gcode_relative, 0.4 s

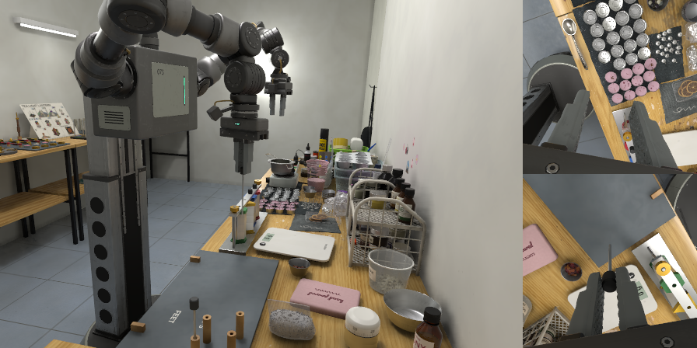R 503 -273 275, 1 -1 -100, -96 28 -1, 14. L 401 349 371, 0 0 -100, 92 -40 0, 40. Base. Camera 803 -1037 461, -31 92 -24, 95 32 4

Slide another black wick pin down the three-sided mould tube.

T1 G91 G1 X-31.8 Y90.8 Z4.2 A0.0 B0.0 C0.0 S0.0
